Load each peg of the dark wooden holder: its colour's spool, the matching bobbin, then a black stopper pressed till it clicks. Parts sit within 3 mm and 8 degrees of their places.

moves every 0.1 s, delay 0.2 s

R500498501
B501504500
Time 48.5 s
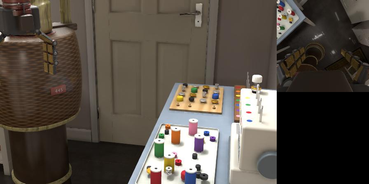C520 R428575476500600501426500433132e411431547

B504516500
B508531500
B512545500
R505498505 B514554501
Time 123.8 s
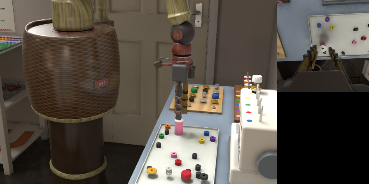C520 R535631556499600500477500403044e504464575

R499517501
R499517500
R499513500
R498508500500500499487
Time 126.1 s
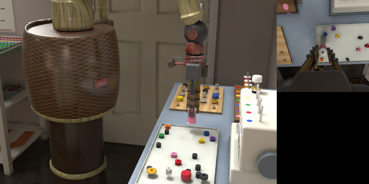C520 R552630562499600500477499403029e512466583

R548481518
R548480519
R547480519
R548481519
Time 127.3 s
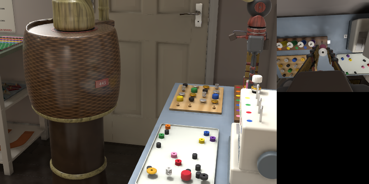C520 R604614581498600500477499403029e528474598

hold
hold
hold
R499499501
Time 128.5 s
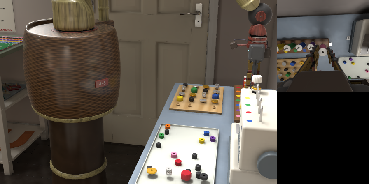C520 R605624581499600500477500403029e531481597

R499519500
R499515500
R498513501
R499508500
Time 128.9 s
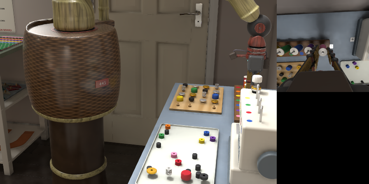C520 R605633582499600500477500403029e533488597

R498505500500500499512
hold
hold
hold
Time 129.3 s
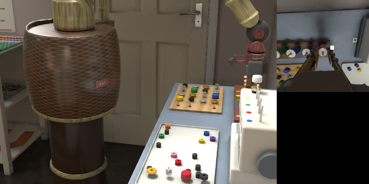C520 R605636582499600500477500403029e534490597

hold
hold
hold
hold
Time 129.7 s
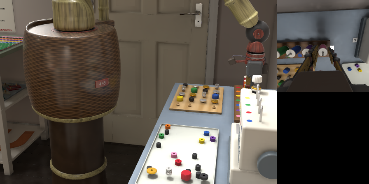C520 R605636582499600500477500403041e534490597

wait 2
R499487500500500500491
R498475500
R492463498
R482461495
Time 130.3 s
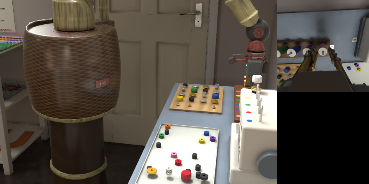C520 R605632581500600500477500403041e533486597

R467473489
R454490484500499501500
R446505479
R447507477
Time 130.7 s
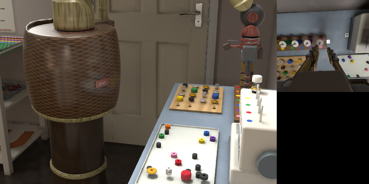C520 R593622578500600500477500403032e525473595

R448508475
R450507473500499501500
R452507470
R454507467
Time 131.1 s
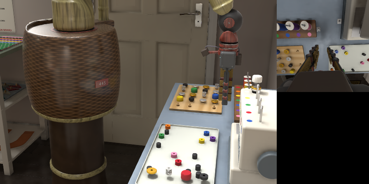C520 R573625568500600500478500402032e518468588

R456507463499499500500
R459507460
R463507458
R466508456
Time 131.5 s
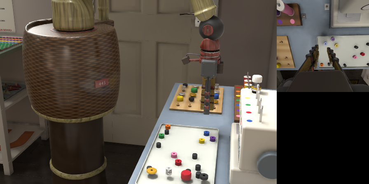C520 R555629553500600500479500402032e510467577

R470507453
R472507451500499501500
R475507449
R477507449499499500500
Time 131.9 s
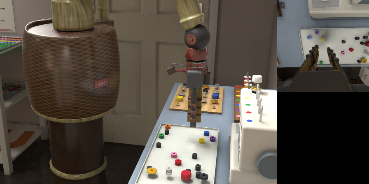C520 R543632535500600501480501402032e504470564

R478508449
R479508451
R481508457499499500500
R485508465
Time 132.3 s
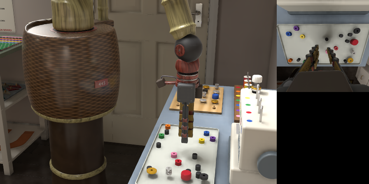C520 R534636514500600501481501402032e498476551

R490509478
R494509489
R498506497
hold
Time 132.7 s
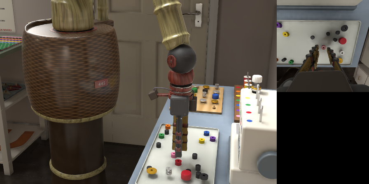C520 R529641504500600501482501402032e495481545

hold
hold
R499505500
R499512500
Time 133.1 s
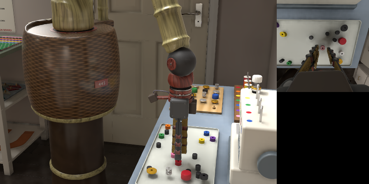C520 R529641503500600500482500402032e495482545

R498515501
R499511500500500500487
R499506501
hold
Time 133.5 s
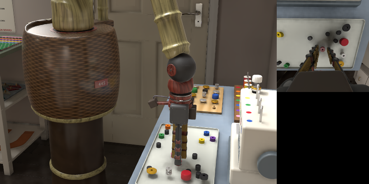C520 R529647503499600500482500402032e496486544

hold
R499498500
R499499500500500500490
hold
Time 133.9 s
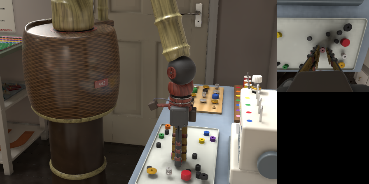C520 R529648503499600500482500402019e496487543

R499499500500500500495
hold
hold
hold
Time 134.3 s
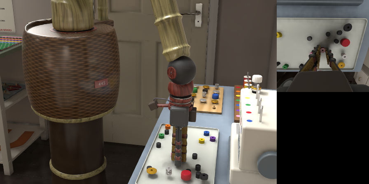C520 R529648503499600500482500402018e496487543

R500488503
R503477508
R512472522
R520476538
R526483548
R529488550
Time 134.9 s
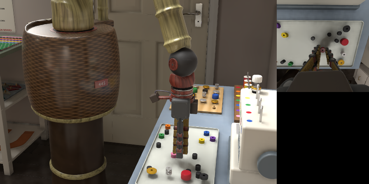C520 R533640509500600500481500402018e498478550

R529492551501501500500
R529492550
R528492551
R528492551
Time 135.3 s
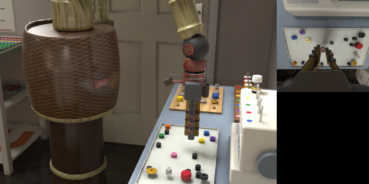C520 R545636529499600499481499402018e506474563

R528492551
R528492550501501499500
R528492550
R528492551
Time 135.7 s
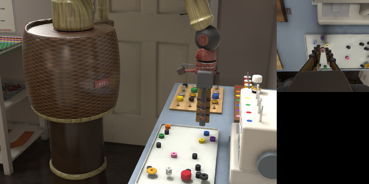C520 R557633550499600499481499402018e513471576

R528492551
R529491550
R529491550501501500500
R529491550
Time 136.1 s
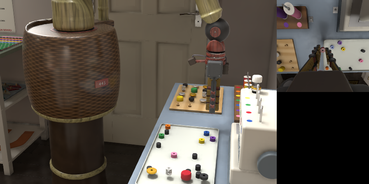C520 R568630570499600499480499402018e519470590

R528492551
R528492551
R528492550
R528491550
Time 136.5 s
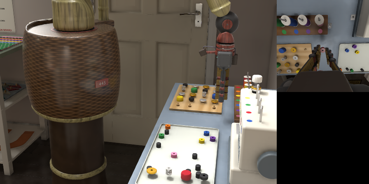C520 R581628591498600499479499402018e524471603

R528492550501501499500
R529491550
R528492550
R528491550
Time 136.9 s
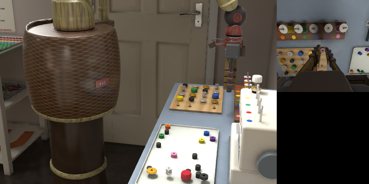C520 R593625611499600499478499402018e528474615

R527492550
R528491550
R528491550500501500500
R528491550
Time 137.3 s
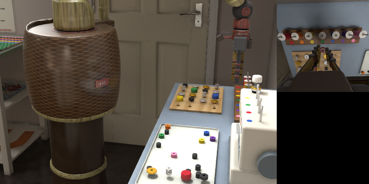C520 R605622632499600499478499402018e532479627

R527492549
R527493548501500499500
R524495543
R519497536
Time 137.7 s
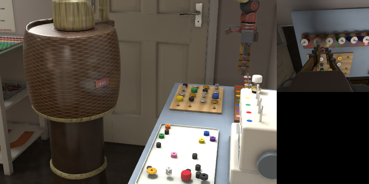C520 R617620652498600499477498403018e536488638

R512502524
R506506514
hold
R499500501
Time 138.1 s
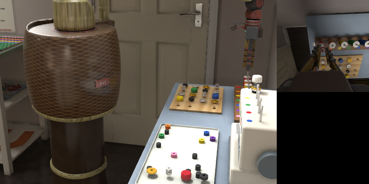C520 R625620665498600499477499403018e538496643

hold
R498498500
hold
R499500500
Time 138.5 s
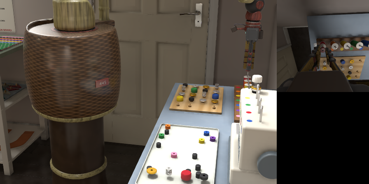C520 R625621666499600500477499403018e538496644

R499501500
R498503500
R498503500
R498503500
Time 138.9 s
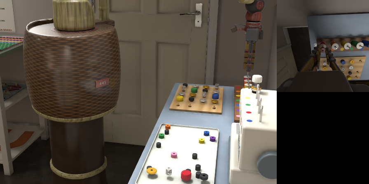C520 R625622666499600499477499403018e538497644

R498503500
R499503500
R499504500
R499503500
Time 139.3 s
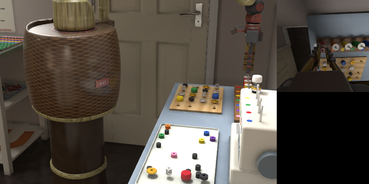C520 R625625666499600499477499403018e539499644

R499503500
R499503500
R499504500
R499504500
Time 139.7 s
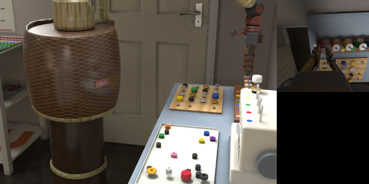C520 R625627666499600499477499403018e539501644

R499503500500501499511
hold
hold
R498498500500500500500
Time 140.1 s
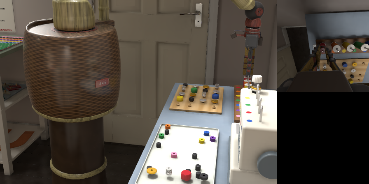C520 R625629666499600499476499403018e539502644

hold
hold
hold
hold
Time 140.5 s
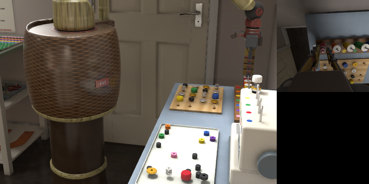C520 R625629666499600499476499403029e539502644

hold
R498486500
R497473498
R491461490500499500500
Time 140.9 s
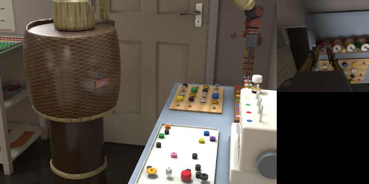C520 R625629666499600499476499403029e539501644

R479463479500498500500
R469476468500497500500
R462493460
R459506456500498501500
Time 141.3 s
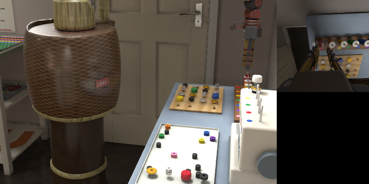C520 R620616660500600500478500402029e534484639

R460508456500498501500
R460508457499497501500
R458508457
R458508457499498500500
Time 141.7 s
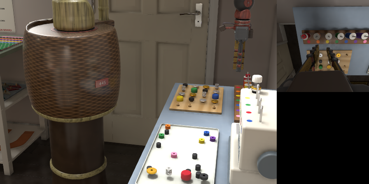C520 R605618643499600500481500402029e529474630

R459508457500498500500
R460508457500498500500
R460508456500498501500
R459508456499497501500
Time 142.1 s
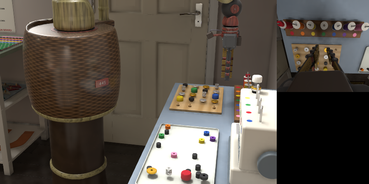C520 R588622625500600500484500401029e524468621

R459508456
R459508457499498500500
R459508457499498500500
R459508457499497500500
